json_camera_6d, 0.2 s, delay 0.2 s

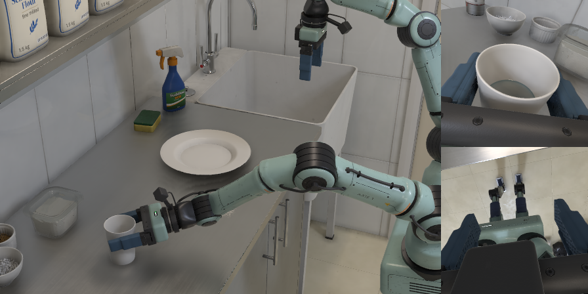R 241 -210 1819, 0 87 50, 39 -46 80, 94. L -251 203 1593, -97 25 -8, -19 -48 85, 76. Camera 1037, 0 -87 -49
{"right": {"position": [0.241, -0.210, 1.819], "rotation": [-0.922, -0.192, 0.336, 0.387, -0.457, 0.801], "gripper": 0.094}, "left": {"position": [-0.251, 0.203, 1.593], "rotation": [-0.170, -0.841, -0.514, -0.195, -0.483, 0.854], "gripper": 0.076}}

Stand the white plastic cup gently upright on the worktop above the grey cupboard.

{"right": {"position": [0.241, -0.210, 1.819], "rotation": [-0.922, -0.192, 0.336, 0.387, -0.457, 0.801], "gripper": 0.094}, "left": {"position": [-0.250, 0.193, 1.588], "rotation": [-0.170, -0.840, -0.515, -0.194, -0.484, 0.854], "gripper": 0.073}}
